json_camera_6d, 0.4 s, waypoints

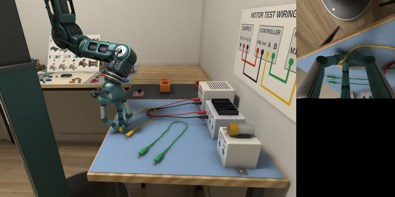R -97 96 662, 18 95 26, 85 -28 44, 11, tips 0 -13 151, 13 7 151, -12 7 151. Base. Camera 364, -3 -92 -39
{"arm": {"position": [-0.097, 0.096, 0.662], "rotation": [-0.490, -0.147, 0.859, 0.854, -0.281, 0.438], "gripper": 0.011, "thumb": [0.000, -0.013, 0.151], "index": [0.013, 0.007, 0.151], "middle": [-0.012, 0.007, 0.151]}, "base": [0.000, 0.000, 0.000]}

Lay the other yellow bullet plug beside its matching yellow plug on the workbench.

{"arm": {"position": [-0.093, 0.101, 0.656], "rotation": [-0.492, -0.161, 0.856, 0.856, -0.270, 0.441], "gripper": 0.014, "thumb": [0.000, -0.014, 0.151], "index": [0.015, 0.008, 0.151], "middle": [-0.014, 0.008, 0.151]}, "base": [0.000, 0.000, 0.000]}
